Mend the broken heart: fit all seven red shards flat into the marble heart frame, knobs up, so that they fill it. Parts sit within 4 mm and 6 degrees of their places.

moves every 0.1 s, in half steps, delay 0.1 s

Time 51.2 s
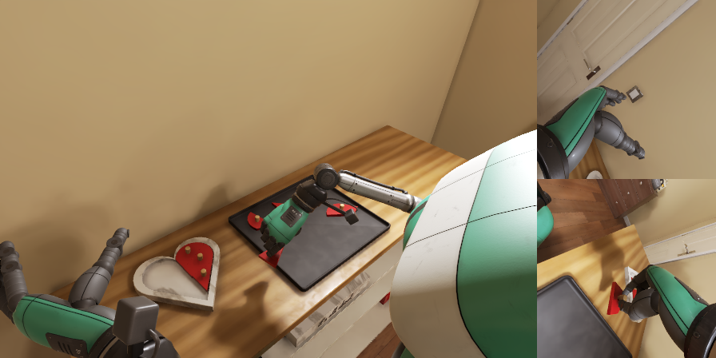C536 R507661397471593523438500421001t515536624i516561625m507544564r490541558l478541552e613632390 L443577320471497596595504530096t515512623i521394624m504394625r487393622l472396602e486641223

R451498481500542500500
R451498481500542500500
R449498480500542500500
R449500480500542500500
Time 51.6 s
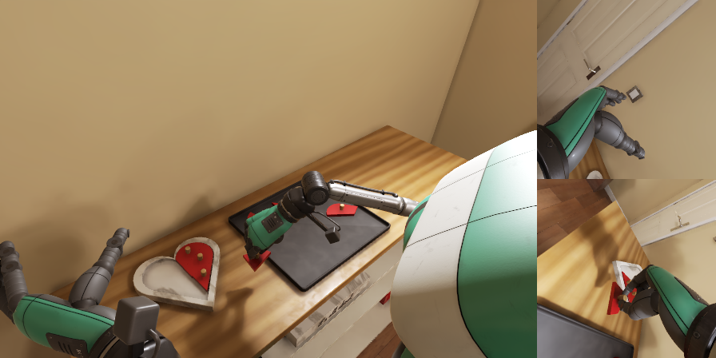C536 R496661393480593531416500445001t515536624i516561625m507544564r490541558l478541552e605631395 L443577320471497596595504530096t515512623i521394624m504394625r487393622l472396602e486641223

R451500481500542500500
R451502481500542502500
R451500481500542502500
R448500482500542500500
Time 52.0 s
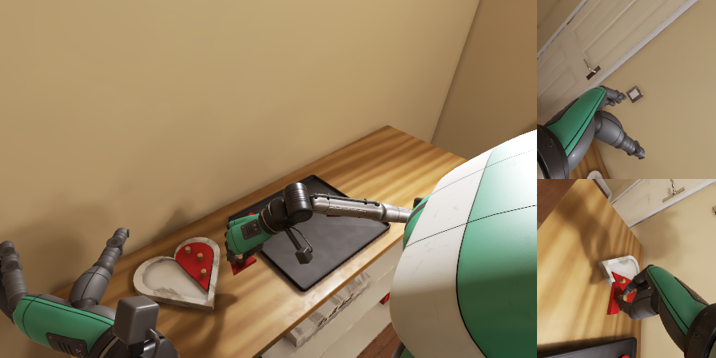C536 R488661390489593536405500468001t515536624i516561625m507544564r490541558l478541552e595635396 L443577320471497596595504530096t515512623i521394624m504394625r487393622l472396602e486641223

R448500482500542500500
R448502482500542500500
R451504481502542502500
R451504481502540500500
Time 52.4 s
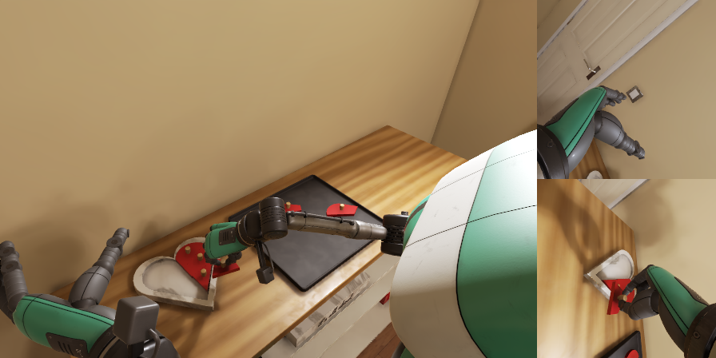C536 R476662386501593537400500501001t515536624i516561625m507544564r490541558l478541552e574646390 L443577320471497596595504530096t515512623i521394624m504394625r487393622l472396602e486641223

R450506483500540500500
R448506484500542500500
R450512483500542500500t501505499i501493498r500501499
R454518483502540500500
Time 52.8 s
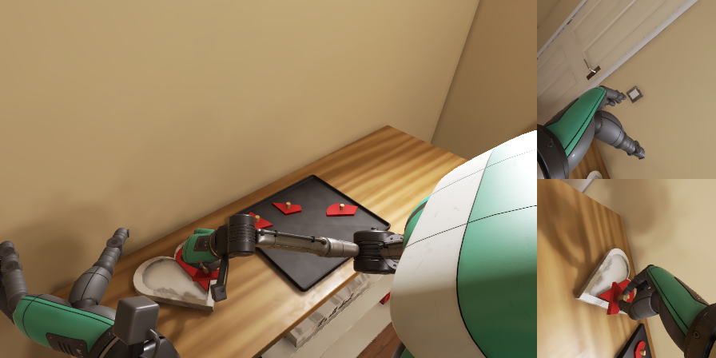C536 R467663383512593536405500530001t515536624i516561625m507544564r490541558l478541552e558649381 L443577320471497596595504530096t515512623i521394624m504394625r487393622l472396602e486641223

R466524488502534500500
R479530494502526500500
R492530499500514502500
R498524500500506502500
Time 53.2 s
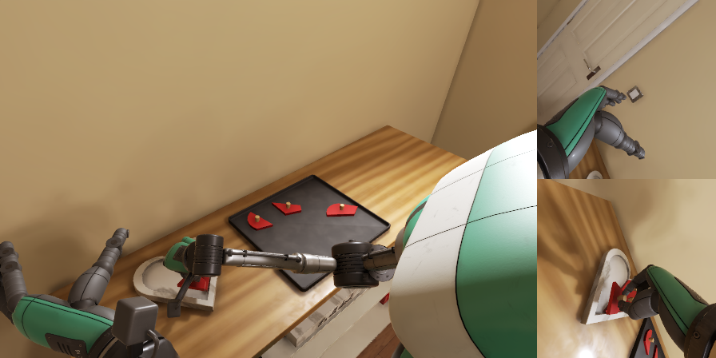C536 R461668381519592533413500550002t516536624i516560625m507544564r490542557l478541552e550650375 L443577320471497596595504530096t515512623i521394624m504394625r487393622l472396602e486641223

R500516500
hold
R502504500
hold
